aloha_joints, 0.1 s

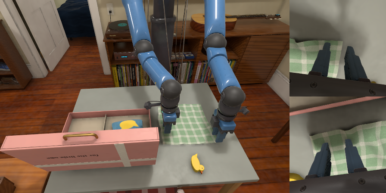R joints -15 32 63 -1 -94 -75, 613 -76 43, 3 -1 -100, -100 0 -3, 30. L joints -7 40 47 -1 -83 -83, 670 141 34, 7 0 -100, 100 -1 7, 30. Torso joints 677. Base. Camera 1067 -193 662, -74 3 -68, 6 100 -2
[-0.131, 0.702, 0.826, -0.014, -1.456, -1.448, 0.31, -0.262, 0.561, 1.105, -0.016, -1.637, -1.306, 0.32, 0.677, 0.000, 0.000, 0.000]

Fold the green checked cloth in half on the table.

[-0.133, 0.729, 0.756, -0.006, -1.460, -1.445, 0.32, -0.246, 0.685, 0.848, -0.010, -1.527, -1.316, 0.32, 0.677, 0.000, 0.000, 0.000]
